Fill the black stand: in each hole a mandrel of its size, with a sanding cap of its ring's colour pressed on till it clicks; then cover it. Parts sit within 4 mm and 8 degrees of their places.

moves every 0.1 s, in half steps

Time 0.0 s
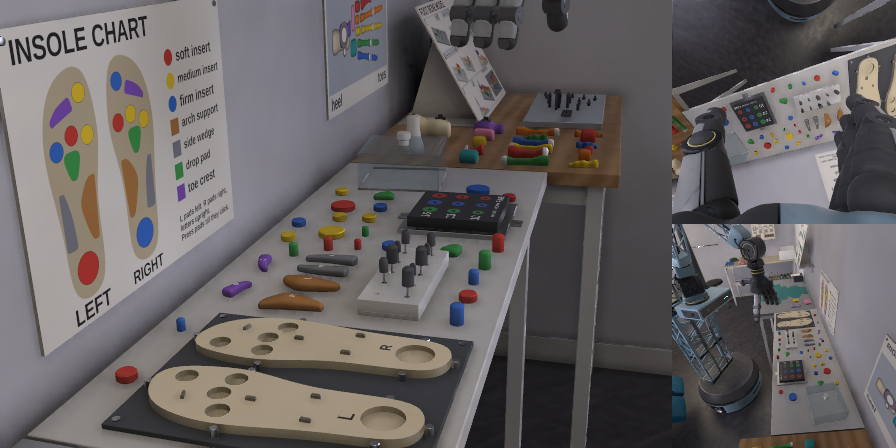C519 R555522503499600500436500423152t500408676i530590678m500590678r470590678e628391439

hold
Ri500503499r500503499
Ri500513494r500513494
Ri500520490r500520490
Ri500527483r500527483
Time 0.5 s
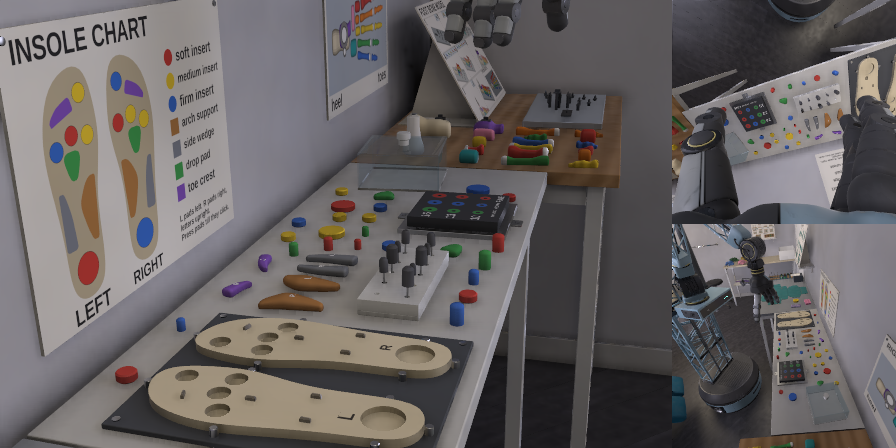C519 R555522503499600500436500423152t500408676i530606671m500590678r470606671e628391439

Ri500521485r500521485
Ri500514489r500514489
Ri500507494r500507494
hold
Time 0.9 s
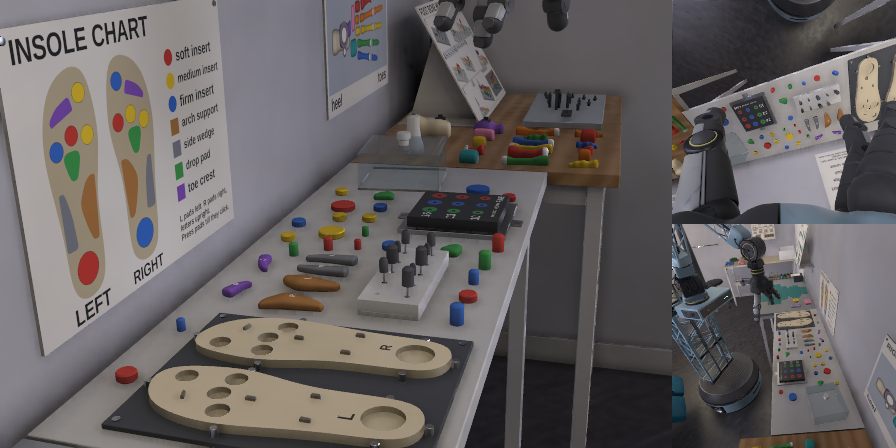C519 R555522503499600500436500423152t500407676i530624657m500590678r470624657e628391439

hold
R498502499t500504500m500497500
R497504498500502500500t500507500m500493500
R495508494t500510500m500490500
R493510493500502500500t500510499m500490499
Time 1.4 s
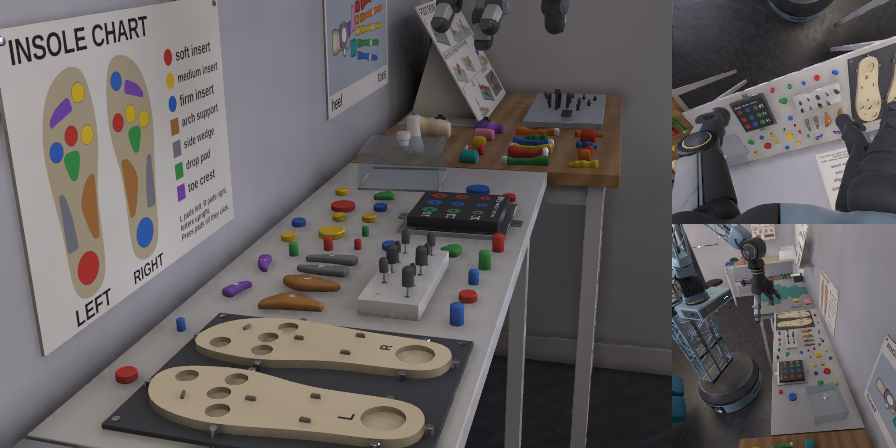C519 R555523503499600500435500424145t500415676i530625657m500583679r470625657e628391439

R490514490500504500500t500509499m500490499
R488516489500506500500t500508500m500490500
R487518488499506502500t500507500m500490500
R485520487499506502500t500506500m500489500
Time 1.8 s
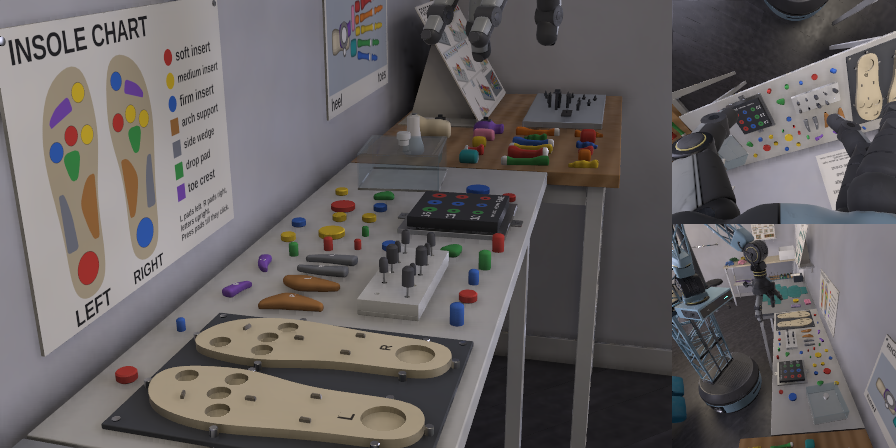C519 R552526500499600500432500426121t500425676i530625657m500570678r470625657e626392440

R483524486499506502500t500507500m500489500
R481526482500506500500t500507500m500489500
R481526482500508500500t500508499m500489500
R481526482500508500500t500509500m500489500
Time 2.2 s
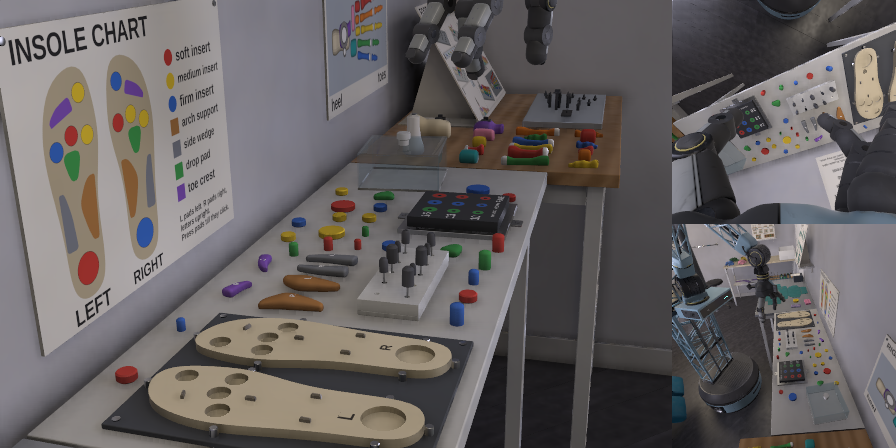C519 R549531497499600500429499430100t500433676i530625657m500556678r470625657e623393442

R480528483499508502500t500509500m500489500
R480528483499508502500t500509500m500489500
R480528480499508502500t500509500m500488500
R480526480500508500500t500509500m500488500
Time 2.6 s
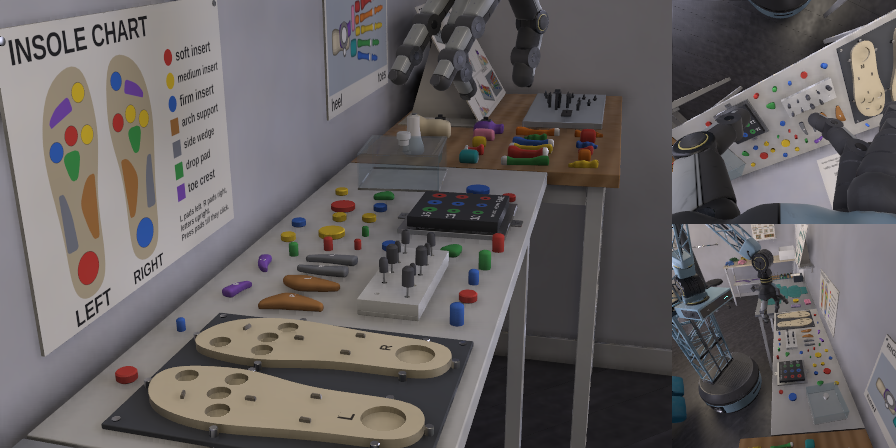C519 R544537494498600499425498434077t500442676i530625657m500542678r470625657e619395444

R481528482500508500500t500509500m500488500
R480528483499506502500t500510500m500488500
R480528483499506502500t500511500m500489500
R480526483499508502500t500511500m500495500
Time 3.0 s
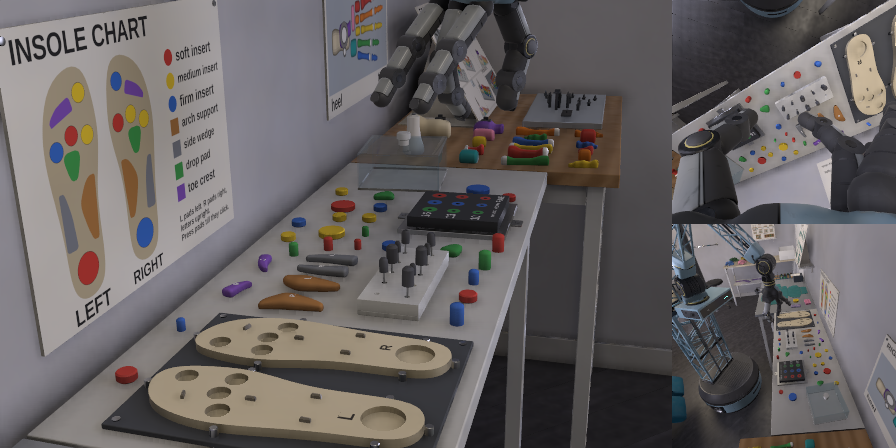C519 R540543490498600499422497438051t500453676i530625657m500528678r470625657e615397446

R481528482500508500500t500512500m500495500
R481528482500508500500t500512500m500496500
R480528480499508502500t500512500
R481526482500508503500t500512500
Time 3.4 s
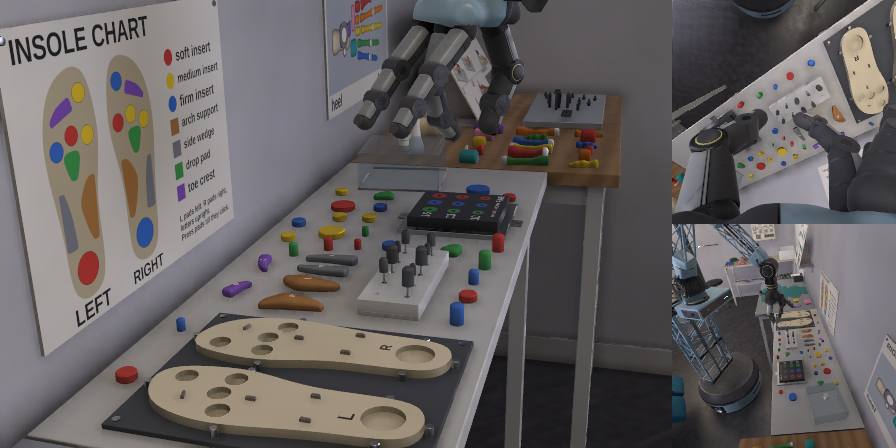C519 R536548486498600498418497443033t500467676i530625657m500523678r470625657e610400447

R481528482500508503500t500504499i500499501m500493498r500499501
R481528482500508500500t500512496i500494505m500480493r500494505
R480528483500506500500t500503500i500501500m500501501r500501500
R480528483499506502500t500505499i500501500m500499500r500501500
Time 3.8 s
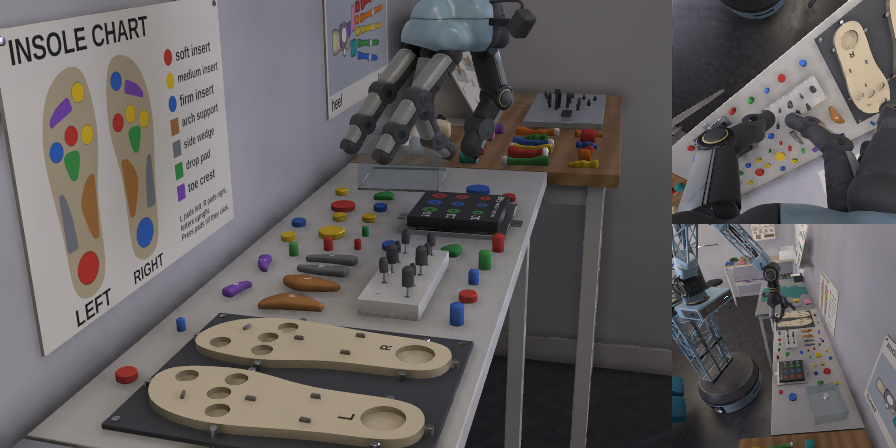C519 R532554483497600498415497447011t500477674i530622659m500511675r470622659e606402448

R481528482499508502500t500499501i500503497m500511503r500503497
R483528483499508502500t500499501i500501499r500501499
R480528483502508501500i500501499r500501499
R481528482500506500500i500504496r500504496
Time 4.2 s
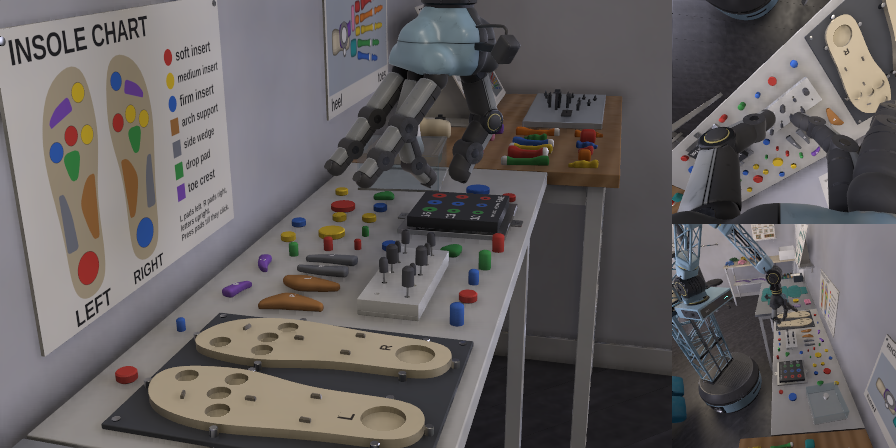C519 R528560479496600498412496452022t500476676i530622660m500521678r470622660e601405449

R481530482499506502500i500504496r500504496
R482528484499508502500
R483528486499508502500
R482528484502508501500i500504496r500504496
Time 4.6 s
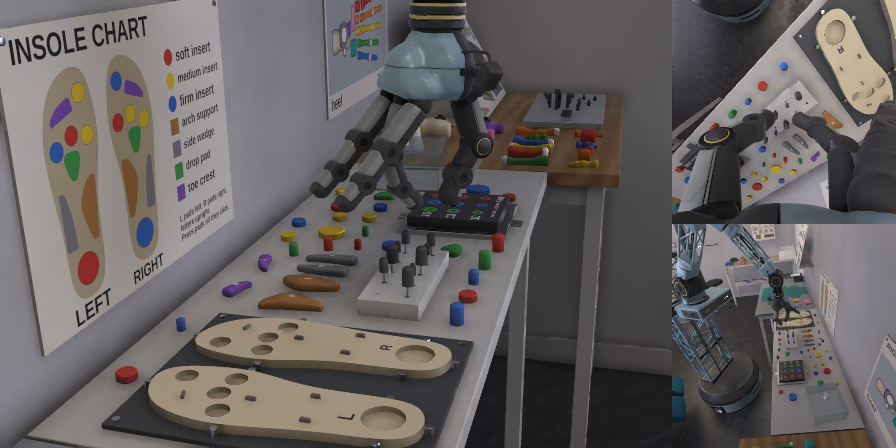C519 R525566476495600498410495457023t500476676i530622659m500522678r470622659e595408450

R483528483502506501500
R486526485500506500500
R487524488499504502500
R490522490499504502500
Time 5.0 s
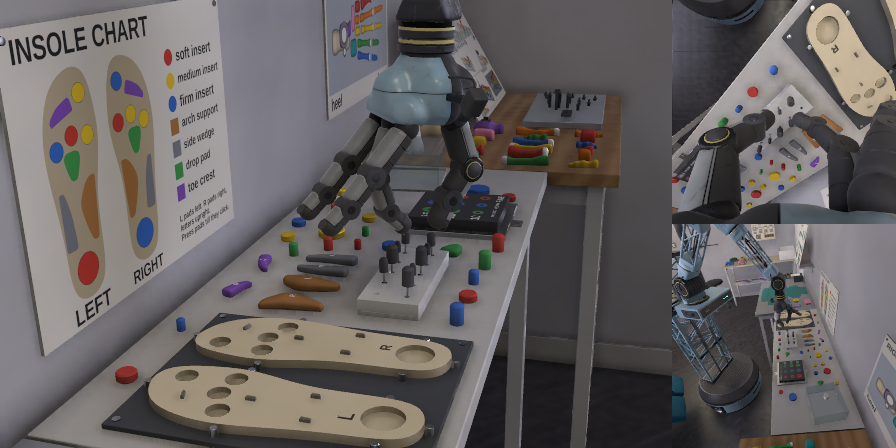C519 R521571473495600498408495460023t500476676i530622659m500522678r470622659e590411449

R491518489500504500500
R491518491500504500500
R492516494
R495514496499502502500
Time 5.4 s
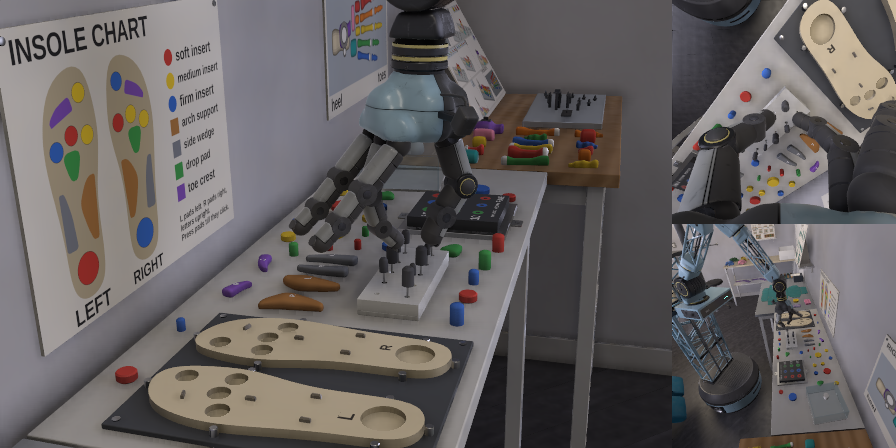C519 R519575471495600498407494463023t500476676i530622659m500522678r470622659e587413450

R498510496
R498510496
hold
hold
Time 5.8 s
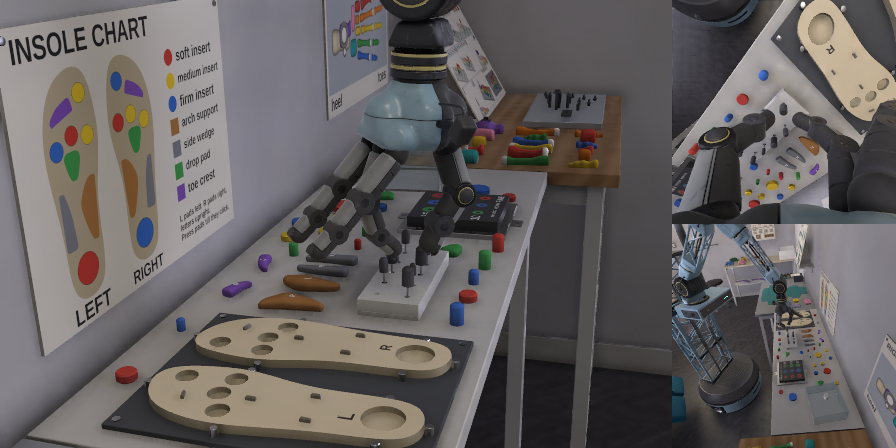C519 R519577471494600497407494463023t500476676i530622659m500522678r470622659e586414450

hold
R498504503
R494510505
R495522504
R496530502t500502500i500503497m500499500r500503497
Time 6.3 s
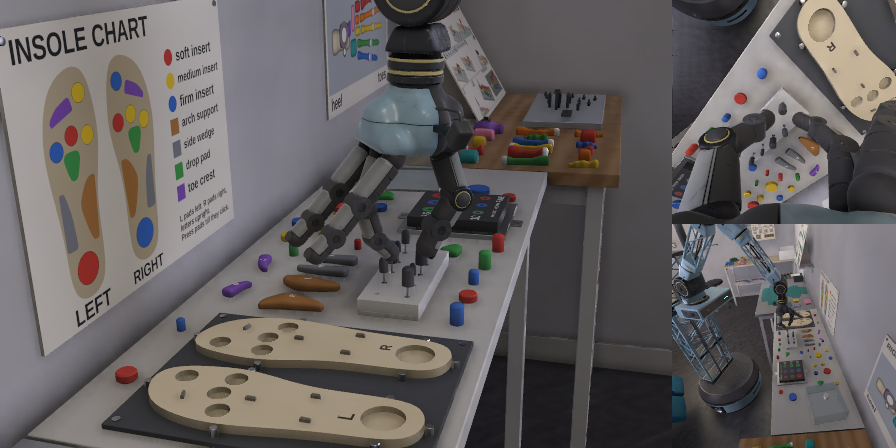C519 R518579471494600497407494463023t500476676i530622659m500522678r470622659e584416451

R499536502t500505500m500496500
R500534500
R502526501t500505500i500503497m500496500
R500514500502500501500t500505500m500496500
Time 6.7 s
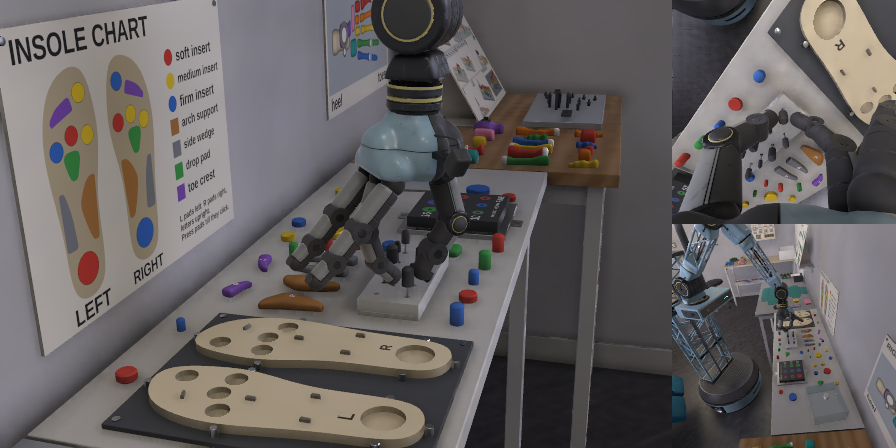C519 R518586472494600497407494463015t500480676i530621660m500518678r470621660e581420453

R500506500t500505500m500496500
Rt500505500m500496500
Rt500502499i500503497m500497499r500503498
Rt500502498i500499500m500494497r500499501
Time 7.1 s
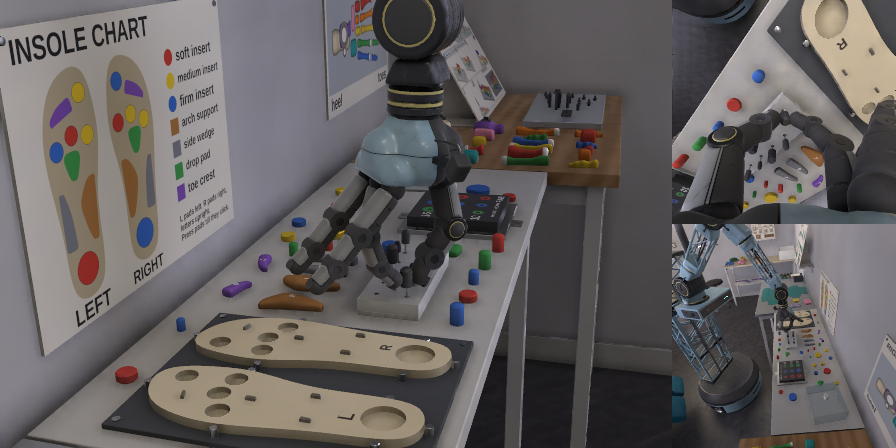C519 R518587472494600498407494463010t500483676i530620661m500517678r470622660e580420453

Ri500497502r500496503
R500490500t500505499i500497502m500493498r500494505
R500472500t500505499r500494505
R501452506i500502499r500494505
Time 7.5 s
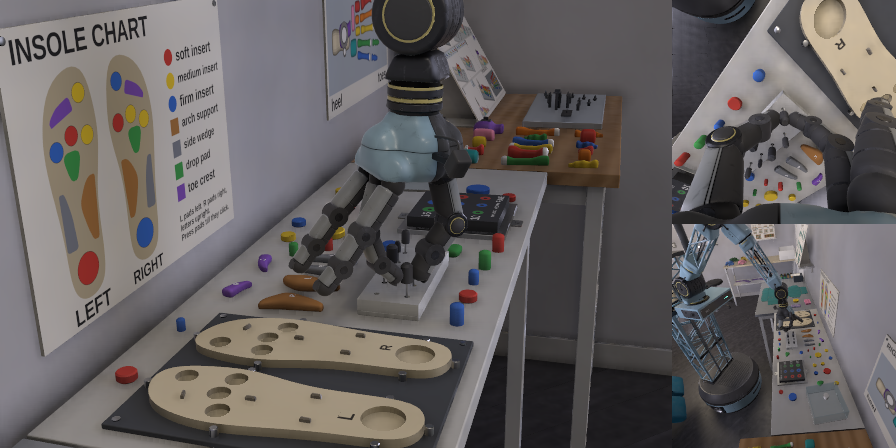C519 R518584472494600498407494463009t500483676i530611668m500516678r470617664e581419452

R503440512r500497503
R507442535
R514452567
R518468594
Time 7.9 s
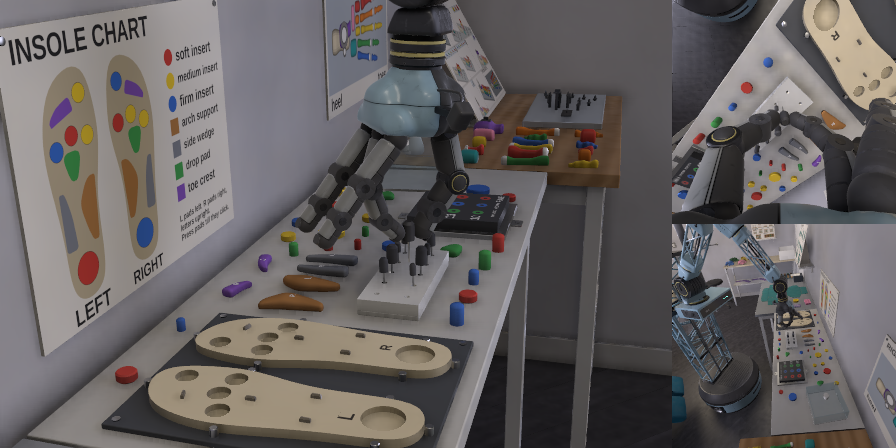C519 R519573478494600498407494463009t500483676i530614666m500516678r470613667e589414453

R520480606
R519488607500502500500
R521492608i500499501
R521496608
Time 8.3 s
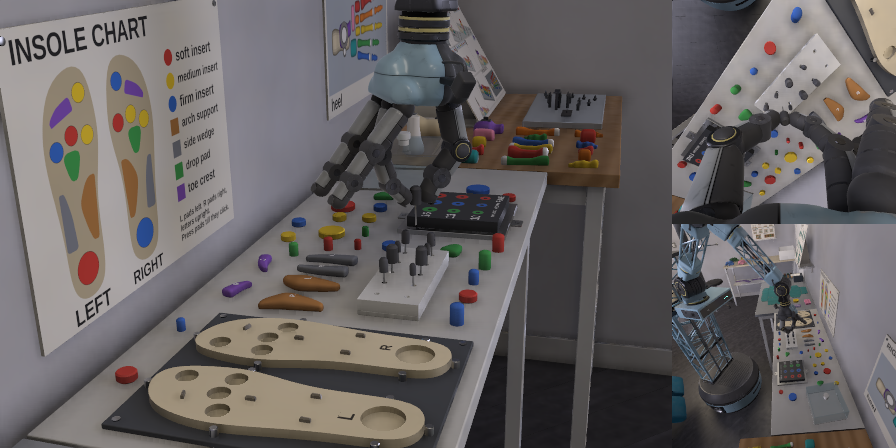C519 R523570500494600498407494463009t500483676i530614666m500516678r470613667e595417462

R519500610
R521504608
R521508608
R521512608
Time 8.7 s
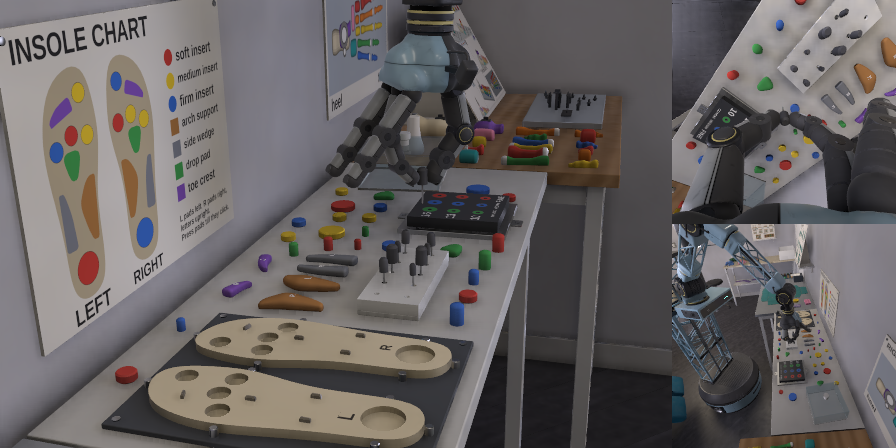C519 R528570522494600498407494464009t500483676i530613667m500516678r470613667e599423473

R519516607
R519520600
R517526589
R513530568
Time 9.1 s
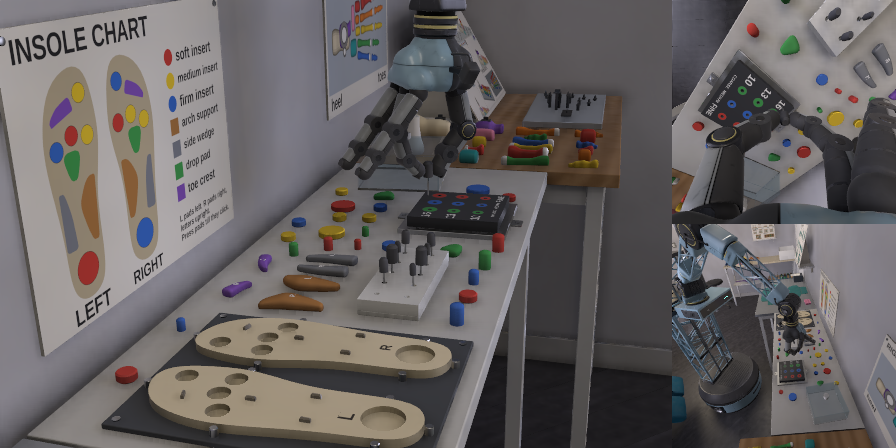C519 R532574542494600498407494464009t500483676i530613667m500516678r470613667e602433483

R508532543
R505524521
hold
R499500502
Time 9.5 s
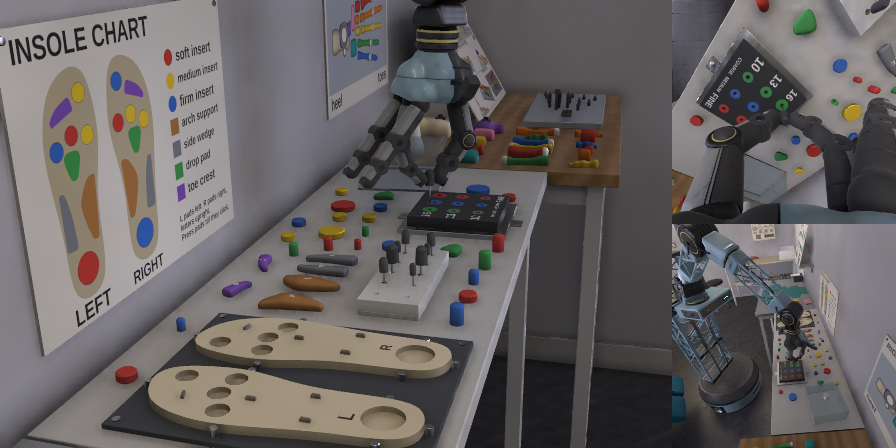C519 R533579548494600498407494464009t500483676i530613667m500516678r470613667e601438487

hold
R500500500
hold
R502506501
R500510503
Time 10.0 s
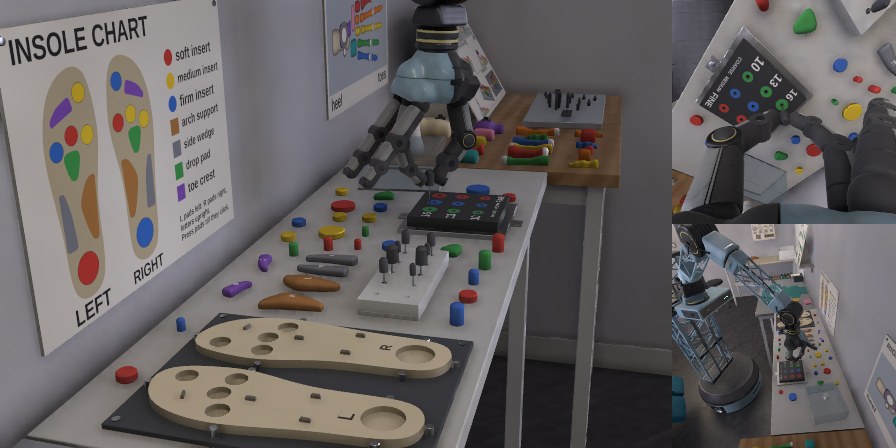C519 R533579548494600498407494464009t500483676i530613667m500516678r470613667e601439487

R500516503
R499516502
R500518500
R500518500t500503499m500495498
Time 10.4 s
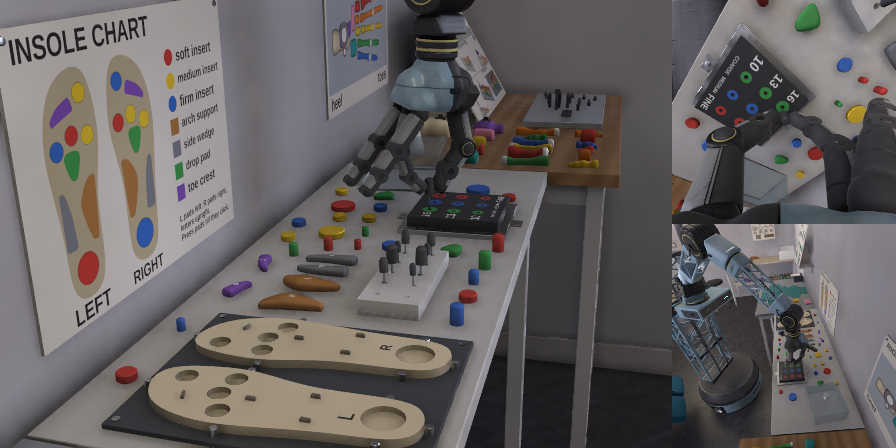C519 R533583549494600498407494464009t500483676i530613667m500516678r470613667e601441488

R500518500t500501500m500498500r500501500
R500514500t500499500m500501500
hold
Rt500499500m500501500r500499501
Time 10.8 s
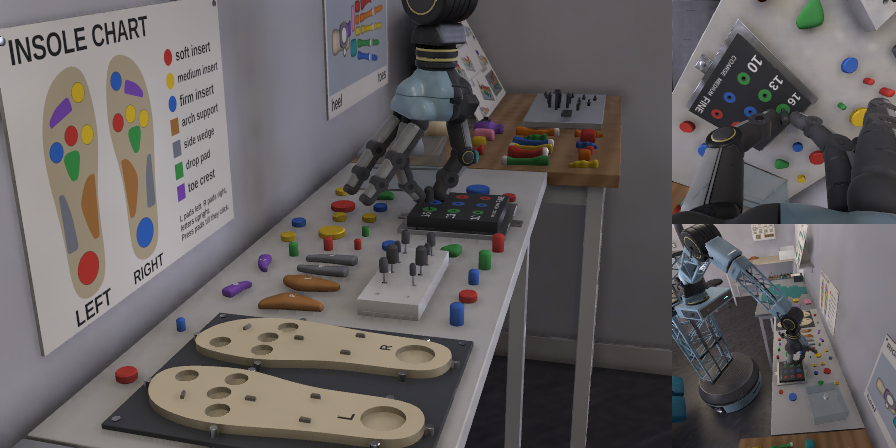C519 R533586549494600498407494464012t500482676i530613667m500517678r470612667e600442489

Rt500499500r500498502
Rt500497500m500503500r500499501
Rt500495500i500504497m500504500r500504497
Ri500507494r500508494
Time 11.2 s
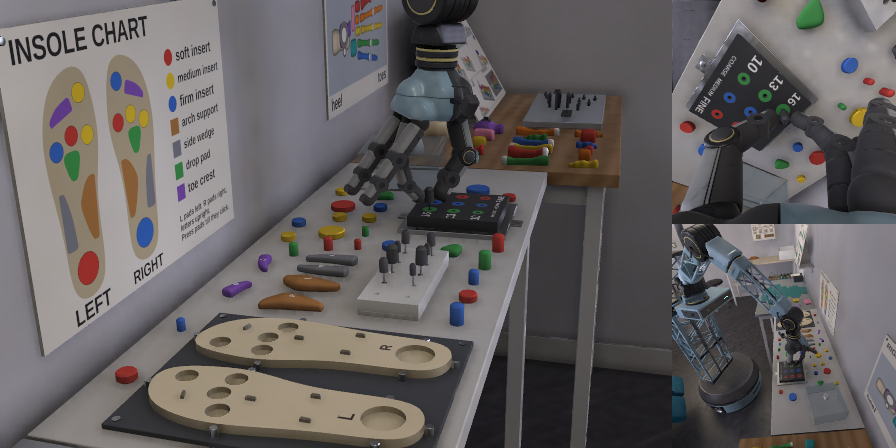C519 R533586549494600498407494464017t500480676i530613666m500520678r470612667e600442489

Ri500506495r500510492
Ri500505496r500506495
R500482500i500505496r500505495
R500460497i500505496r500504496
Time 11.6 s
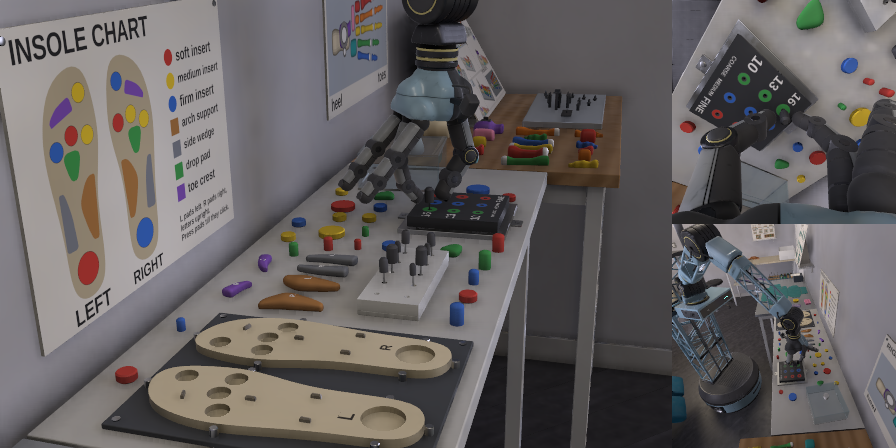C519 R533585549494600498407494464021t500477676i530618663m500522679r470621660e600442489

R496434478500498500500i500505495
R492422453500496500500i500505496
R487428422500494500500t500499500i500505496
R484446402498492499500
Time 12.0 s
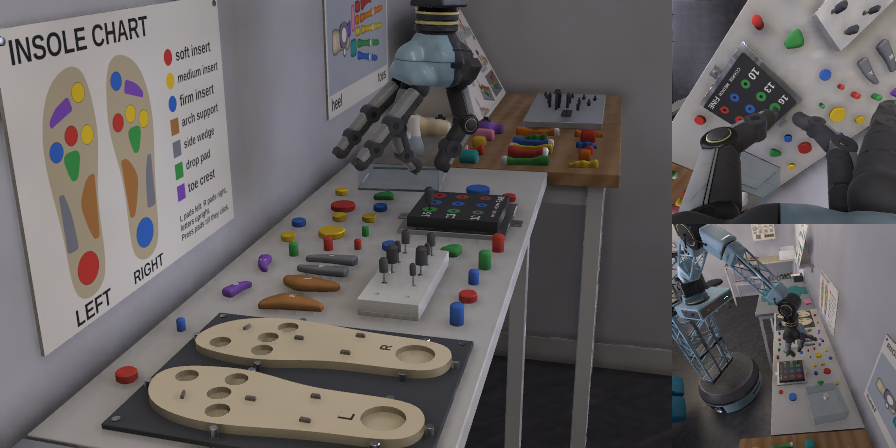C519 R531571540494600498408494461021t500477676i530622660m500522679r470624657e602430481

R482468391498490499500i500503497
R483480387498490499500i500501499
R484490385498490499500
R482498384500490500500
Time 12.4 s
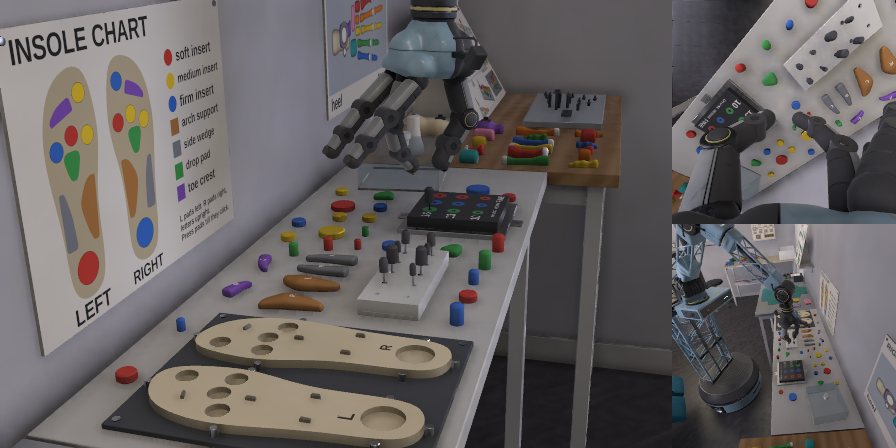C519 R528566518494600498411494455022t500476676i530625657m500522679r470624657e601420470

R481512386500490500500
R483522387498492499500
R486536399498492499500
R488546417498494499500
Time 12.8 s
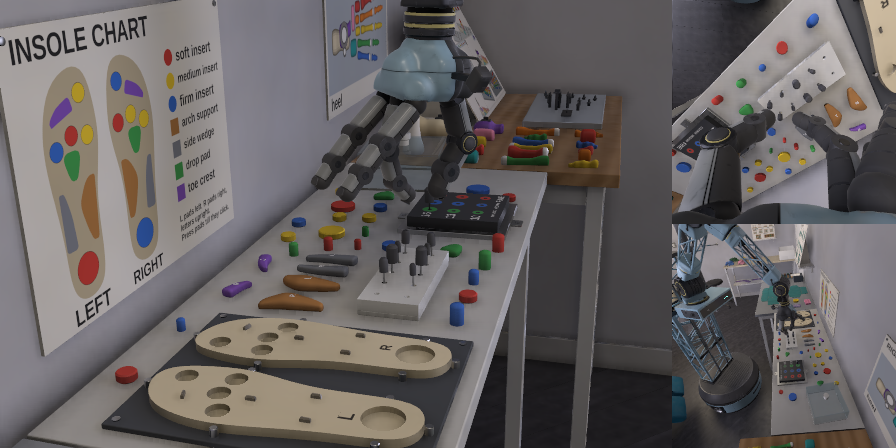C519 R524570495495600498414494450022t500476676i530625657m500522679r470624657e596415462

R492548445
R495542472500498500500
R499526492
hold
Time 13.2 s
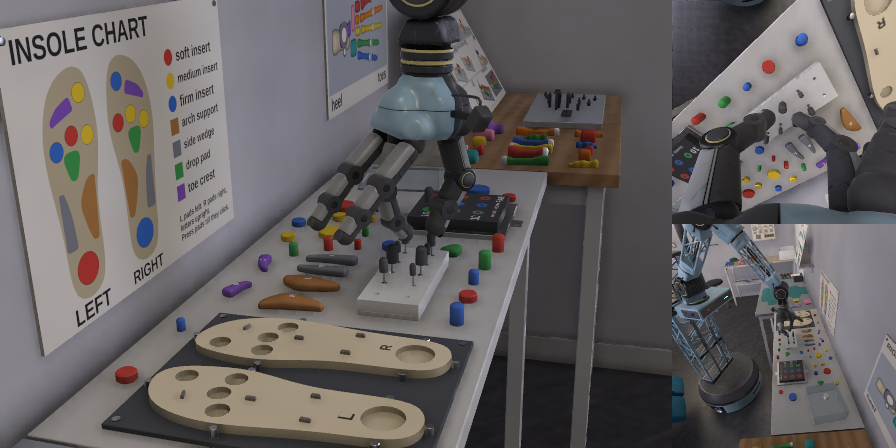C519 R523579488495600498415495448022t500476676i530625657m500522679r470624657e591418461

hold
hold
hold
R503512500
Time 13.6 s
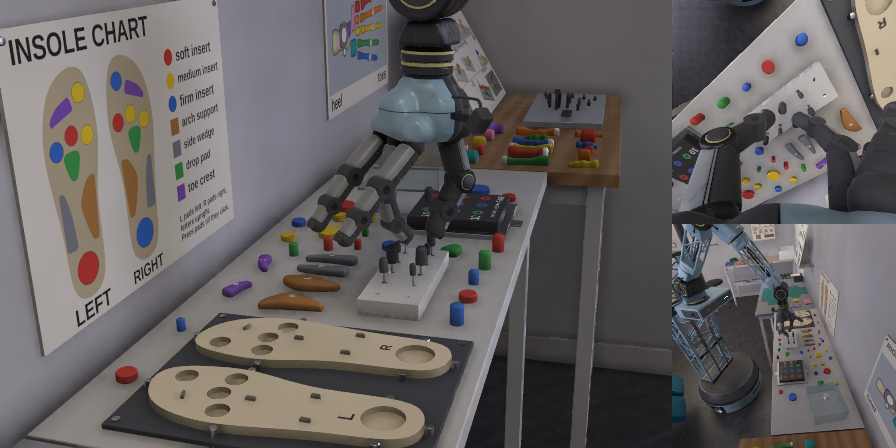C519 R523579488495600498415494448022t500476676i530625657m500522679r470624657e591418461

R503524500t500503500m500497500
R503534500t500506500m500494500
R500532500m500494500
R500524500t500506500m500494500
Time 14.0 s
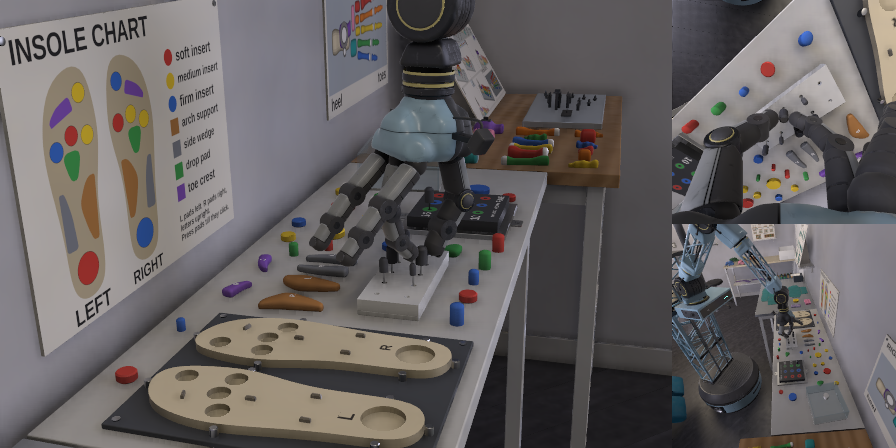C519 R524585488495600498415494448012t500481676i530625657m500516679r470624657e589422463

R500512500499498502500t500506499m500494499
Rt500502499m500497499
R502502501500500500500t500504498i500496504m500492497r500496503
R500502500i500493506r500493506
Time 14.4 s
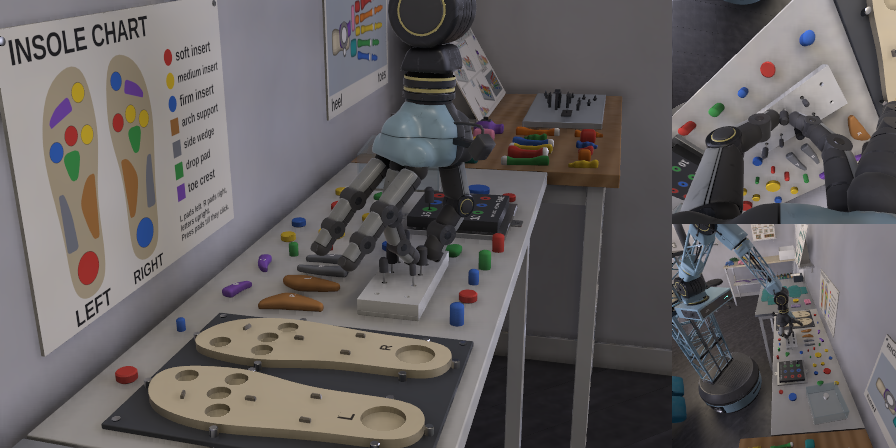C519 R524586488495600497415494448009t500483676i530623658m500515679r470622659e588423464

Rt500505498i500493506m500492497r500493506
Ri500493506r500493506
R502490501i500493505r500492506
R500472500i500495503r500492506
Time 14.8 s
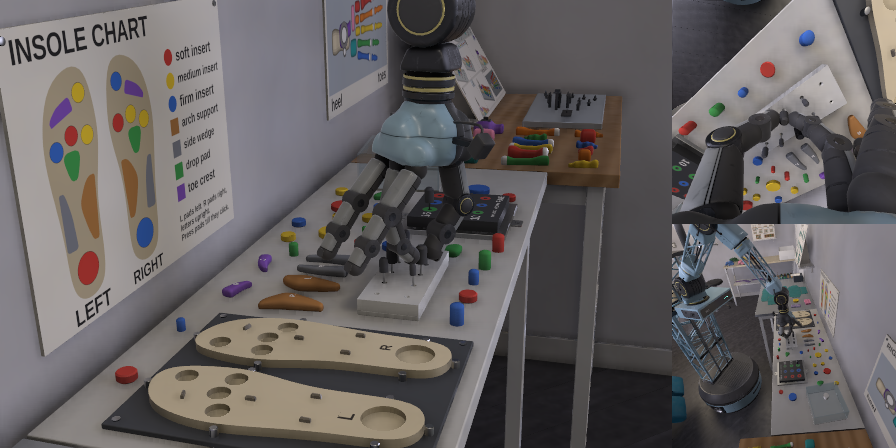C519 R524585488495600497415494448009t500483676i530614666m500515679r470613666e588423464

R500456503
R503448507i500495503r500496502
R504450525498502499500i500493504r500498501
R509454553498504499500
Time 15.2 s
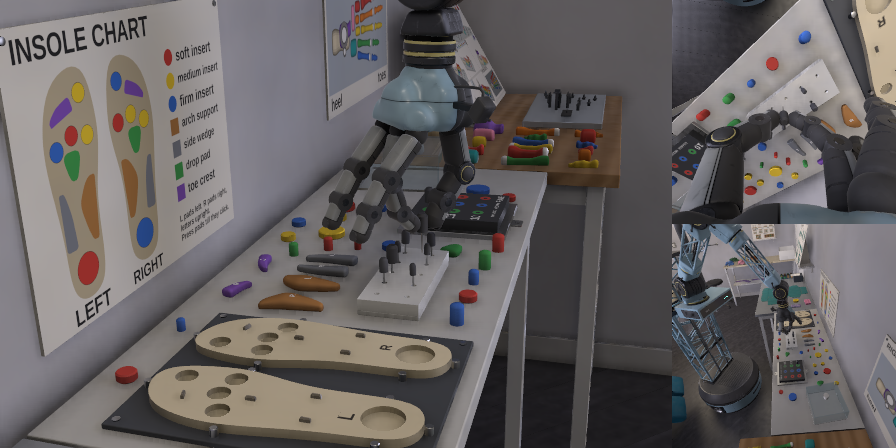C519 R524575491495600497414494449009t500483676i530607670m500515679r470608670e593417462

R513460581500506500500r500498501
R516466598500508500500
R517470603500508500500
R517476606500508500500
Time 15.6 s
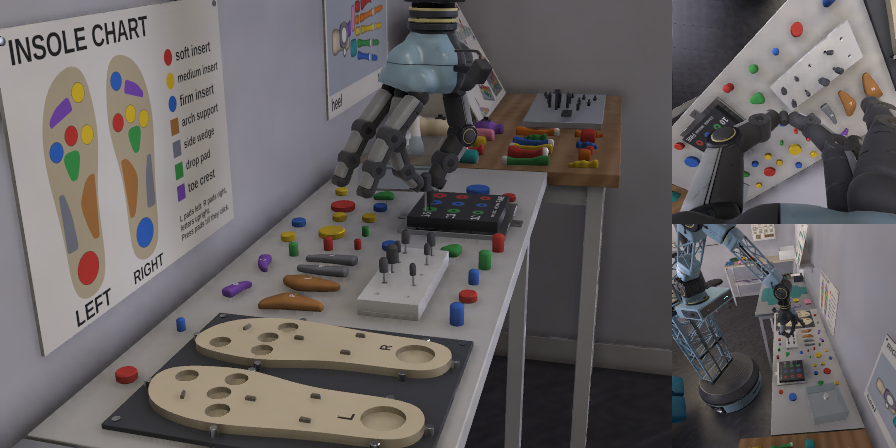C519 R528568510495600497412494453009t500483676i530606670m500515679r470606671e600418467

R517482606500506500500
R519486607500508500500
R519492607500508500500
R518498609502508501500
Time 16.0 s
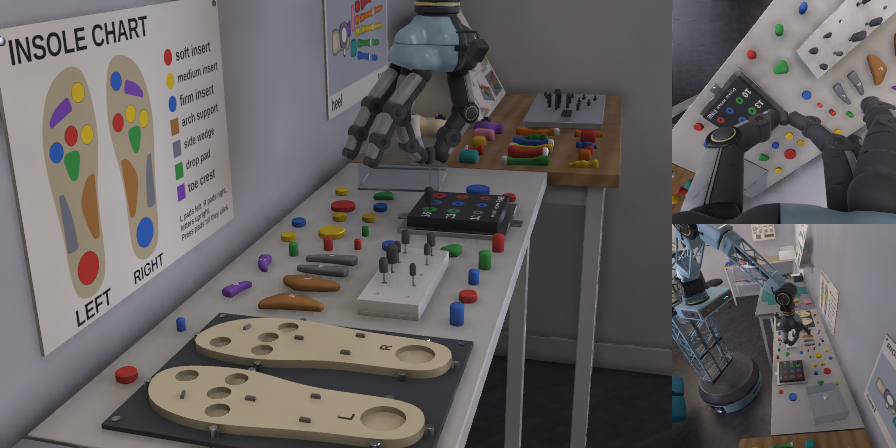C519 R531565532495600497410494458009t500483676i530606670m500515679r470606671e604424476

R517508606502508501500
R519518604503508500500
R517534593501506498500
R512548575500504500500
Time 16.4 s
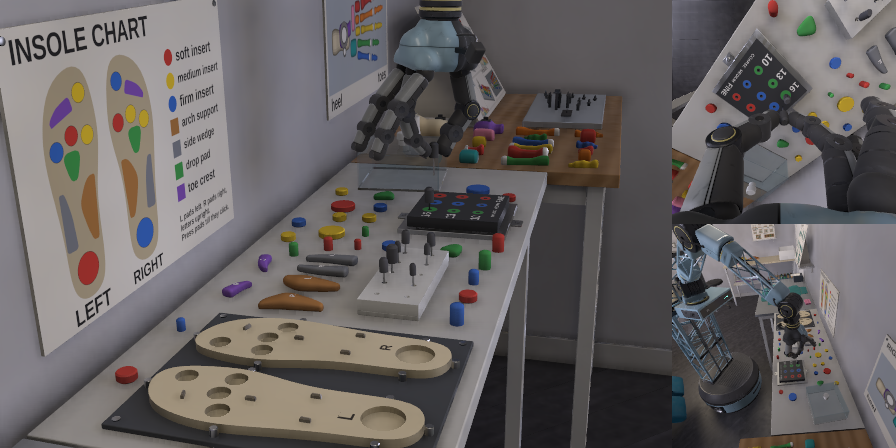C519 R535570552495600497408494462009t500483676i530606670m500515679r470606671e605434485

R508554550502504501500
R506548526
R501532506
hold
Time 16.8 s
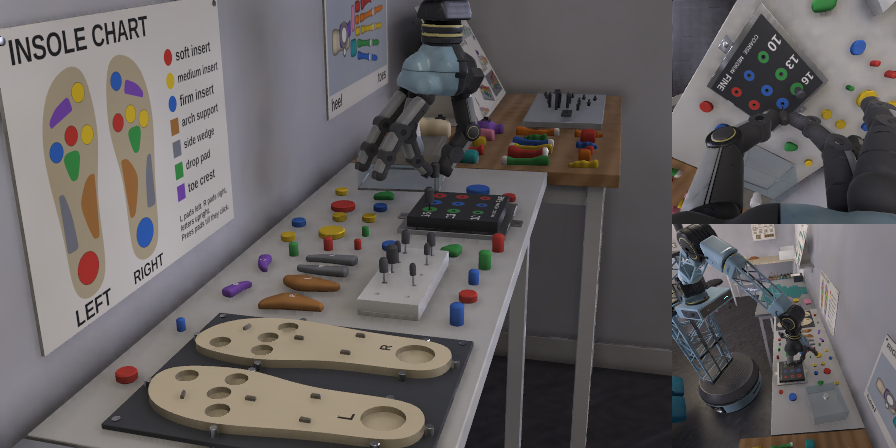C519 R535579557494600498407494463009t500483676i530606670m500515679r470606671e604442491

hold
hold
R500500500
R500502500
R500506500
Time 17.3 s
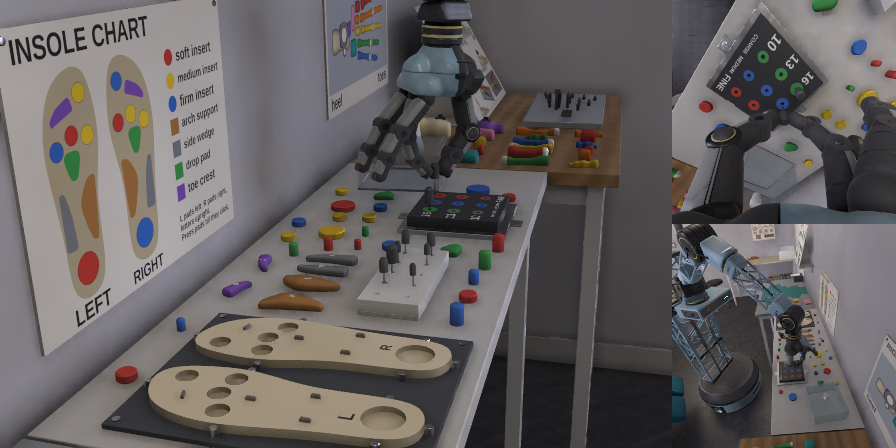C519 R536579557494600498407494463009t500483676i530606670m500515679r470606671e603442491

R500512500
R500518500
R500520500
R501518498
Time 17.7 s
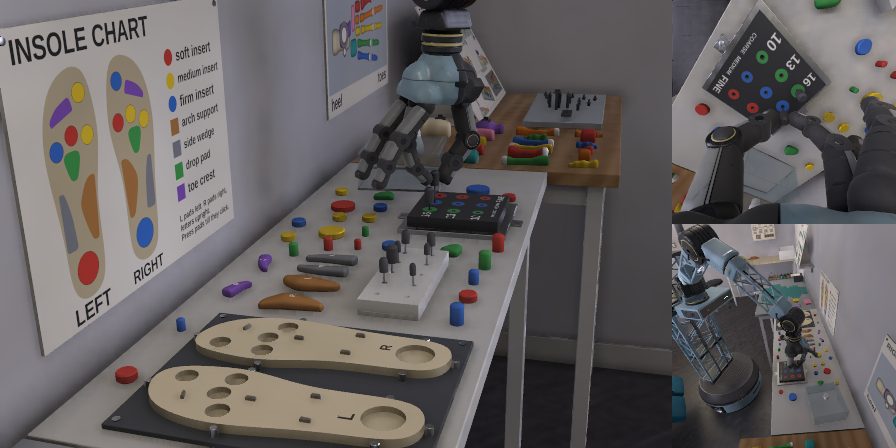C519 R535582557494600498407494463009t500483676i530606670m500515679r470606671e603444491

R500518500t500503499m500494498
R500516500t500501500m500498500
R500514500t500499500m500501500
hold
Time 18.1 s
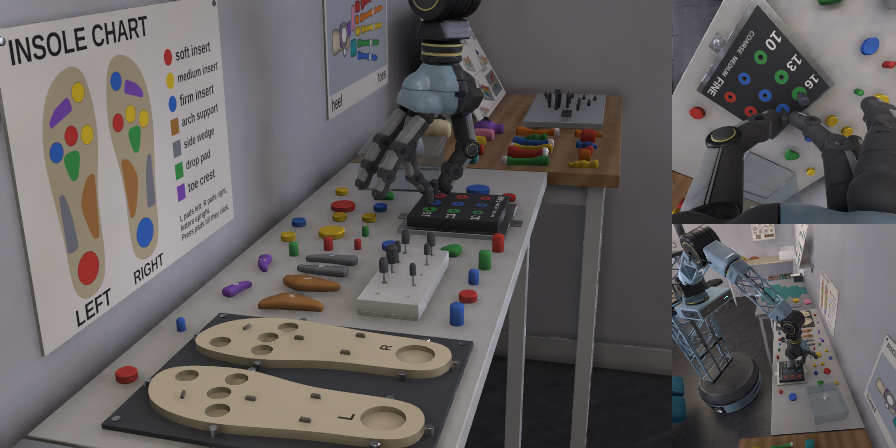C519 R535585557494600498407494463010t500482676i530606670m500516679r470606671e602446492

Rt500499500
R500500500t500499500m500501500
Rt500497500m500503500
Rt500494500i500506496m500506500r500506496
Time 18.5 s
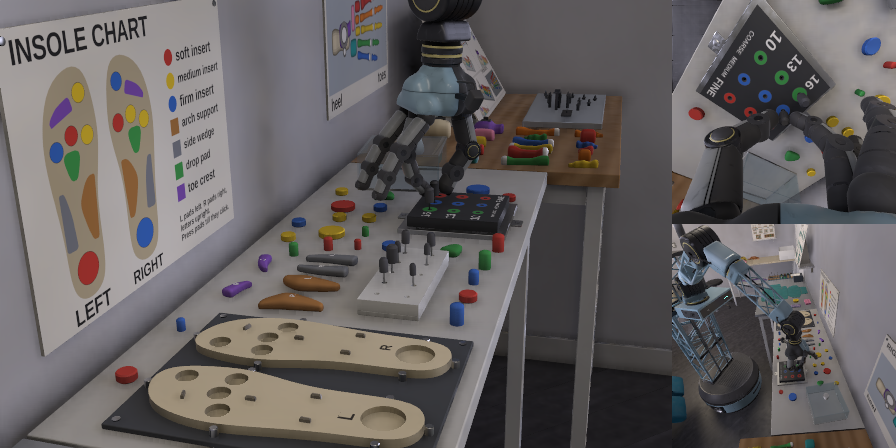C519 R535585557494600498407494463014t500481676i530606670m500518679r470606671e602446492

Rt500496499i500512493m500504499r500512492
Ri500512492r500513491
Rt500499500i500511492r500511492
Rr500508494
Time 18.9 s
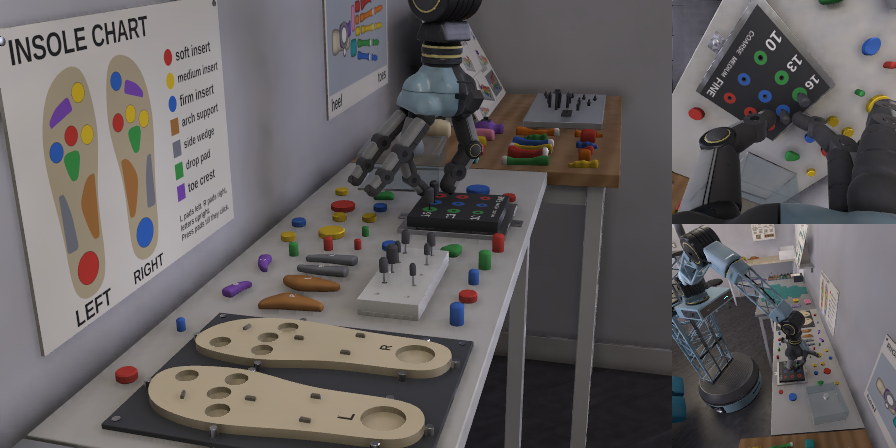C519 R535586557494600498407494463021t500477676i530617663m500521678r470619662e602446492

R500484500i500505496r500505496
R500466500i500504496
R497456493i500503497r500501499
R496462482
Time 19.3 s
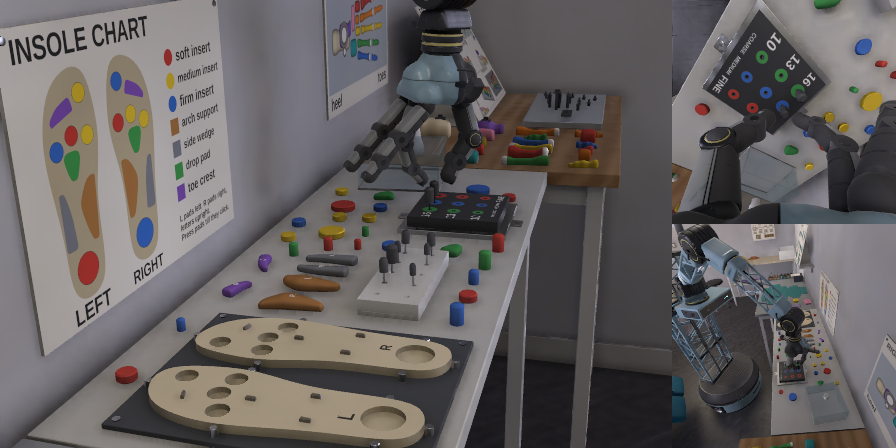C519 R535580557494600498407494463022t500476676i530623658m500521678r470624658e603443491

R485472455
R478482428
R470486405
R468490393
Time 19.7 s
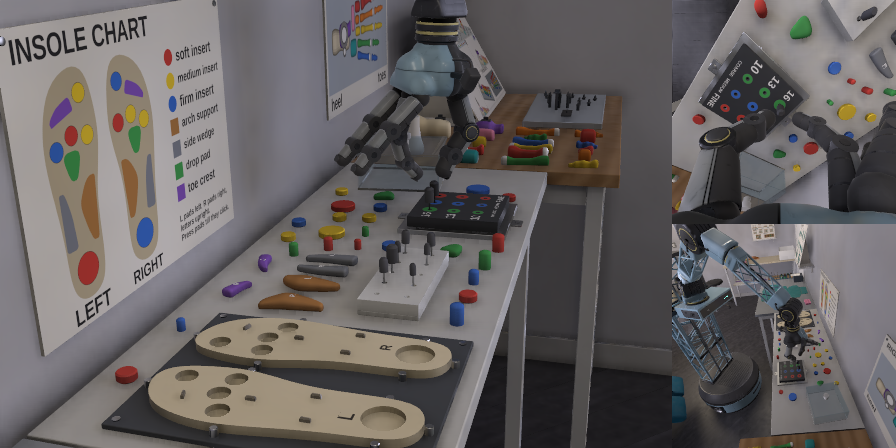C519 R531576544494600498407494463022t500476676i530624657m500521678r470624657e601435484

R468492391
R468494391
R467496392
R468500393
